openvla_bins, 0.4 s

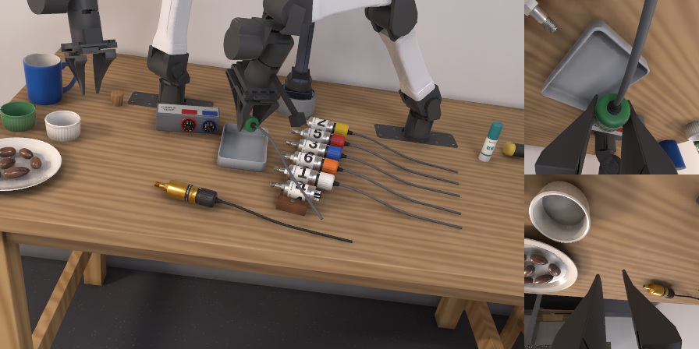R -342 -171 1131, 8 97 24, 87 -19 46, 25. L -28 -99 1145, -40 60 70, -83 8 -55, 31. Camera 637, 13 -83 -55

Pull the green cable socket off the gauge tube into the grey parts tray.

128 128 128 128 128 128 84 119 142 132 128 128 128 89
